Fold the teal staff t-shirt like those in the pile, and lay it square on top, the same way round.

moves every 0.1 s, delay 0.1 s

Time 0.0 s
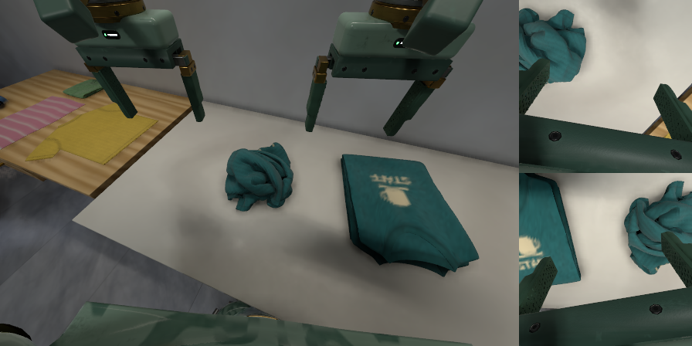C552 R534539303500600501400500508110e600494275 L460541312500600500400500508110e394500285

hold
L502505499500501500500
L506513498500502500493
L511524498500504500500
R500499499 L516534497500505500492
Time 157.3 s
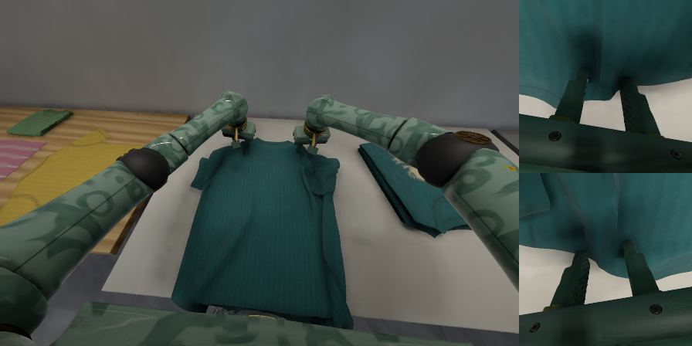C552 R542617373498596528400500494036e579551297 L484618379506596527402500522034e440567304

R500502499500500499500
hold
R501502500500500500490 L499501499500500501490
R501502500500500500490 L499501499500500501490e498497502
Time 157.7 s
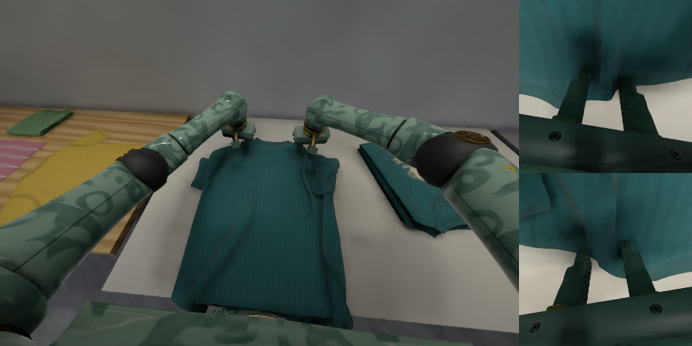C552 R542617373498596528400500494032e579551297 L484618379507596527402501522031e439567304

R501502500500500500497 L499502500500500500497e498497503
Le500499501
hold
hold
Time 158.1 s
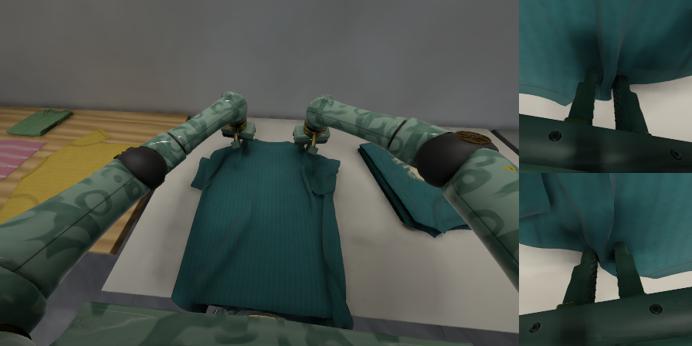C552 R542617373498596528400499494020e579551297 L484618378507596527402501522019e439566304

hold
R501502500500500499490 L500501500500500501491
R501502500500500499490 L500501500500500501491
R501502500499500500495 L499502500500500500495
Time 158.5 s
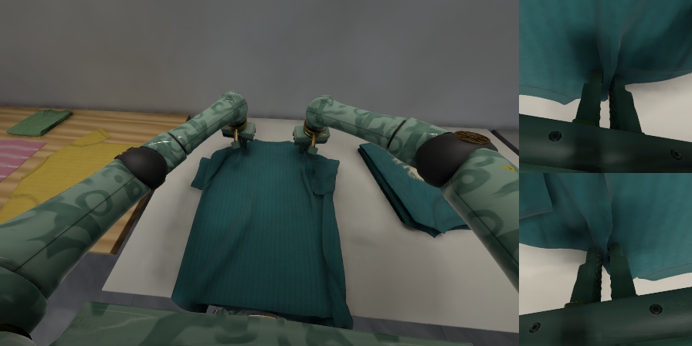C552 R542617373498596528400500494010e579551297 L484618378506596527402500522010e439566304

R501502500499500500495 L499501500500500500495
hold
hold
hold
R502502499500500500490
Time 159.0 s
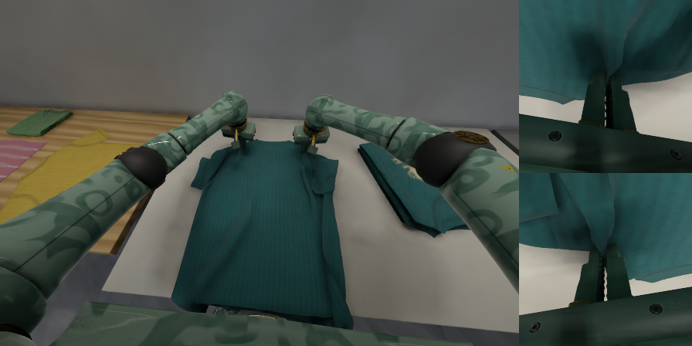C552 R542617373498596527400500494005e579551297 L484618378506596527402500522004e439566304

hold
R502502500
hold
hold
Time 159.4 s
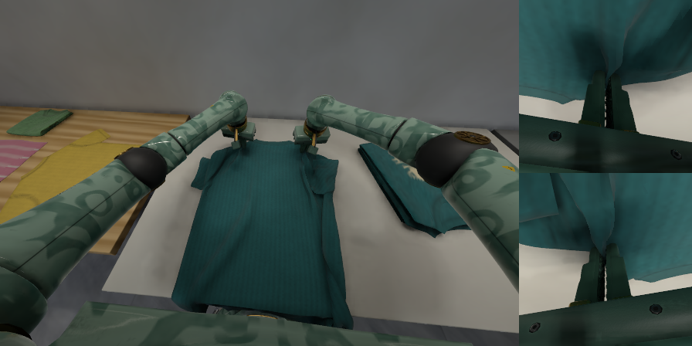C552 R542617373497596527400499494005e579551297 L484618378507596527402500522004e439566304

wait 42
R501499500502501499500 L499498501501500500500
R500494501503501499500 L499494501503499500500
R498489503505501500500 L500488502505498500500
R497485505507502500500 L500484504507498499500
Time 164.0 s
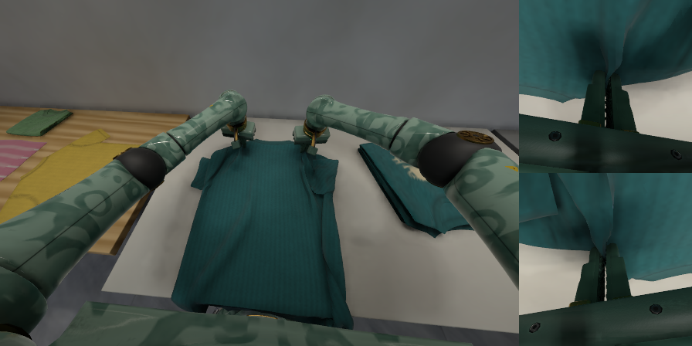C552 R542616373498596530400500495005e580550296 L485617378507595529402500521004e438567304

R498486508510503500500 L499486507509498498500
R498490511511503500500 L500491509510498498500
R498495514510502500500 L499495513510498499500
R497498517509502500500 L498498516509498499500
